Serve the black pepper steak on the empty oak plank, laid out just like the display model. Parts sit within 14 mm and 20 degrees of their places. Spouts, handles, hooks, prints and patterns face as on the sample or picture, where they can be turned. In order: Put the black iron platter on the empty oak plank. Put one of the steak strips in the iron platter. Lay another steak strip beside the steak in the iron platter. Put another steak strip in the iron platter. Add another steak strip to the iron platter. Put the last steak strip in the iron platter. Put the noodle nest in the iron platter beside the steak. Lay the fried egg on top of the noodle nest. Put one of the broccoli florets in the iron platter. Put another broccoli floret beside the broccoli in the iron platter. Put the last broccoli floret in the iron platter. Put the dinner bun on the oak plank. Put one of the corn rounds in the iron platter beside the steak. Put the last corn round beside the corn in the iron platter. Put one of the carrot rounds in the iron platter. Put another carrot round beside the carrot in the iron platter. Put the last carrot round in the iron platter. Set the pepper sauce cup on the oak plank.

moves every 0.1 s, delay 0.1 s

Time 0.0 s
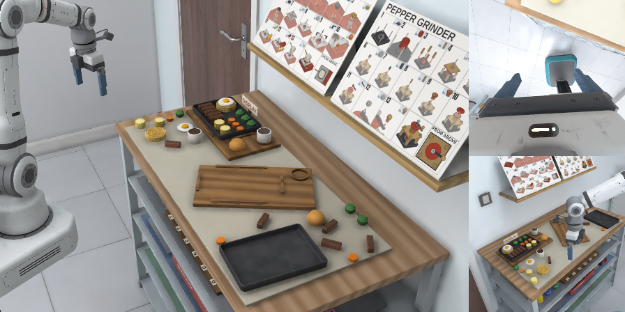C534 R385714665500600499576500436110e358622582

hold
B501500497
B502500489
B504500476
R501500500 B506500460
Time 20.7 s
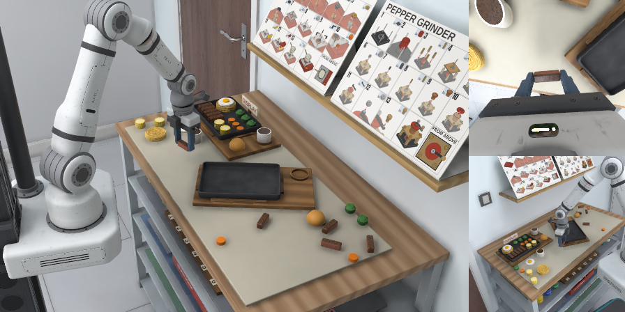C534 R458759649499600501566501425054e418631601

R527496444499536500500
R528497441499535500500
R528502443499531499500
R525509449499525499500
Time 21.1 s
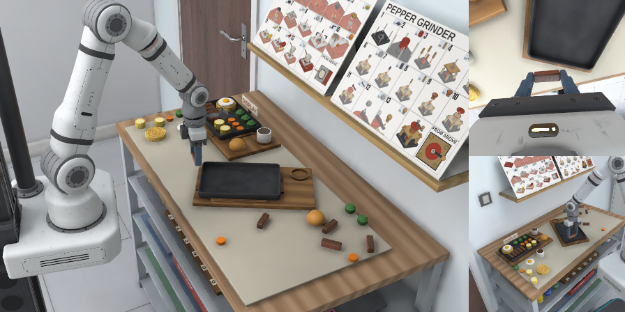C534 R469757626499600501520501402054e420627590

R517515468499515500500
R507517486499506500500
R502512498
R500505500500500499500
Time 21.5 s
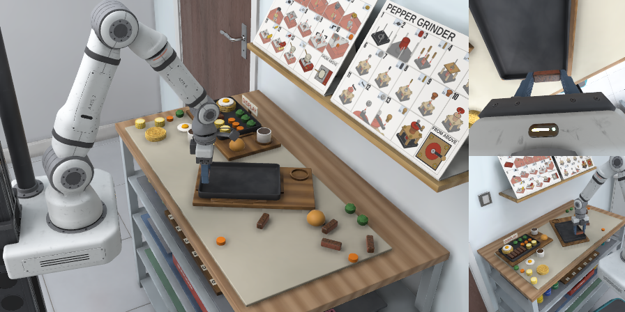C534 R476762611500600500496500400054e426629586

hold
hold
R501504501
R501509501
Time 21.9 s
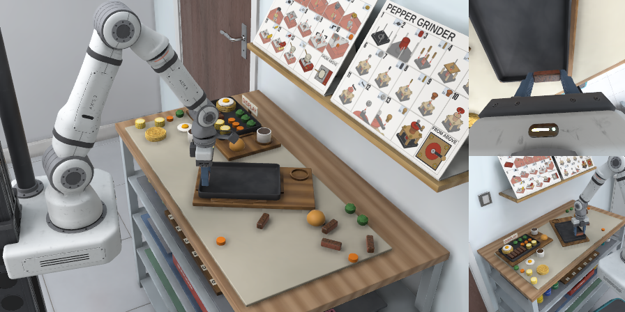C534 R476763611500600500496500400054e427629586

R501514500
R501516500
R500513500
R500509500500500500510
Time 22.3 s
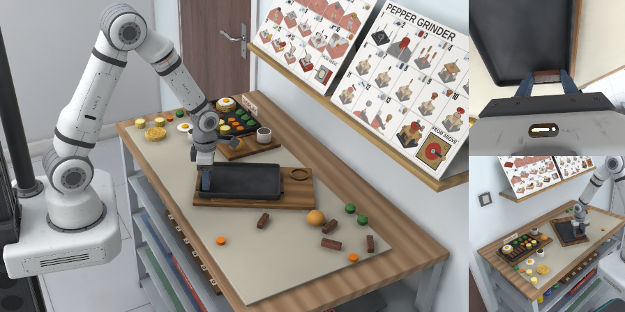C534 R476768612500600500496500400054e430631588

R500504500500500500505
hold
hold
hold
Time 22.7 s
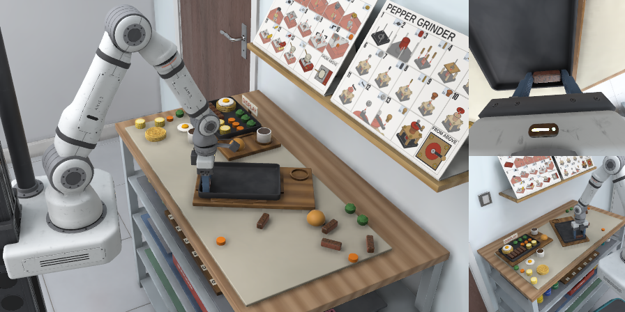C534 R476771612500600500496500400059e432633589

hold
R500490500
R502480499500501500500
R515469493500504498500
R532466486500507495503
